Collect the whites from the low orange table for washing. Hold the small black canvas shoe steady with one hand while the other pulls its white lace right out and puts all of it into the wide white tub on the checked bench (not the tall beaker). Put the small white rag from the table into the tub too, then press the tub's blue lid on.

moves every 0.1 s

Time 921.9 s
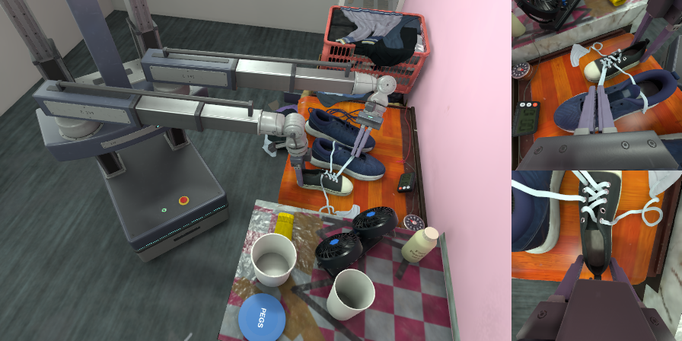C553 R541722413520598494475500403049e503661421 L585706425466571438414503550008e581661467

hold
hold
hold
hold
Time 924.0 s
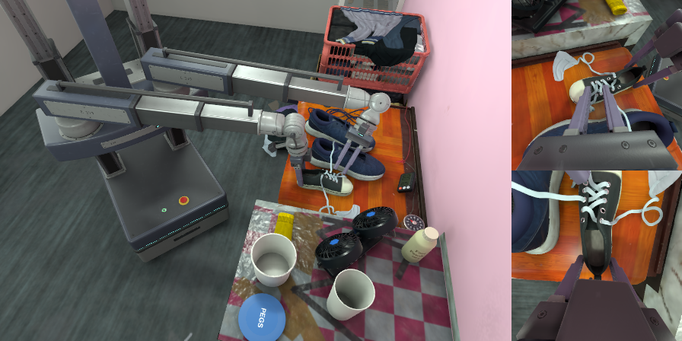C553 R541722413520598495475500403049e503661421 L570709411458576450414483547021e572661449

L495507494503509493500
L495508494503509493500
L495508495504507493500
L497508497504504494500
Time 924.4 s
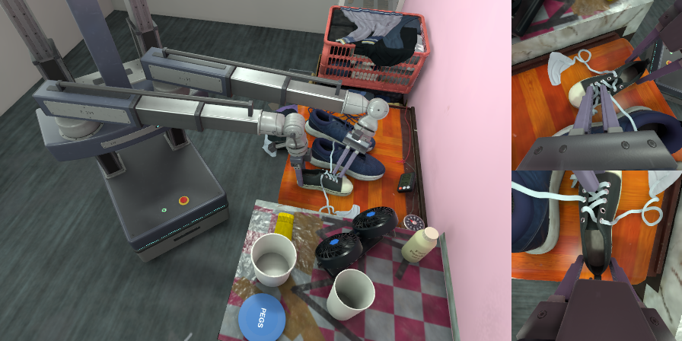C553 R541722413520598494475500403049e503661421 L568712409460582458418489556012e570661443

L497507497505502494500
L498505498504501496500
L499503499503500497500
L500501500
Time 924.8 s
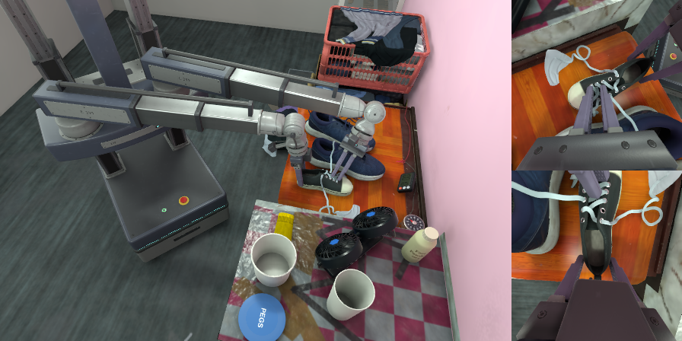C553 R541722413520598494475499403049e503661421 L568715408464585462418490556012e567661440

hold
hold
L500499500500500500487
hold
hold
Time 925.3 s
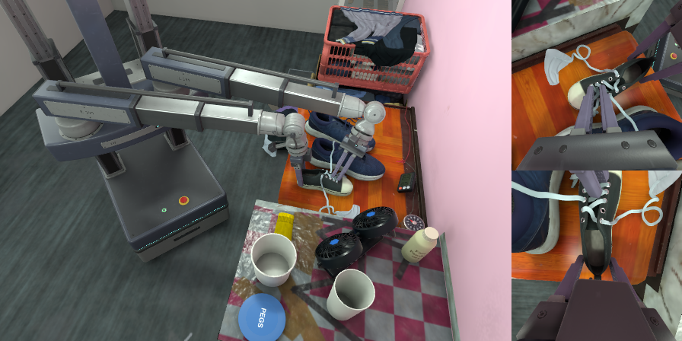C553 R541722413520598494475500403049e503661421 L568715408464585463418490556005e567661440

hold
hold
hold
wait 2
L500497501499500500500
